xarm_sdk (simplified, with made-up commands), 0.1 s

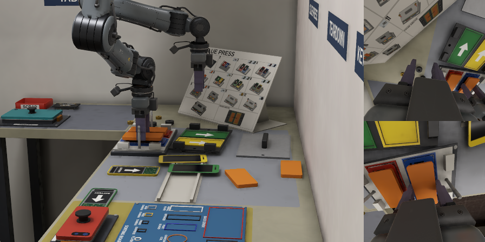R 41 12 45, 0 0 -100, -1 -100 0, 55. L 193 284 143, 0 0 -100, -1 -100 0, 43. Base. Camera 380 -1779 556, -12 96 -25, 99 12 -1
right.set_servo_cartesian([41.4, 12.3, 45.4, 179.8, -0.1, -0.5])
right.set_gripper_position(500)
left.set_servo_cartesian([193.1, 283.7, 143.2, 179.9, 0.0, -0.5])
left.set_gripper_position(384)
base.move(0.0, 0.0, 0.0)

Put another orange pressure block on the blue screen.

right.set_servo_cartesian([41.8, 13.2, 39.4, 179.9, -0.1, -0.5])
right.set_gripper_position(591)
left.set_servo_cartesian([192.9, 283.7, 143.0, 179.9, 0.0, -0.5])
base.move(-0.1, -0.1, 0.0)
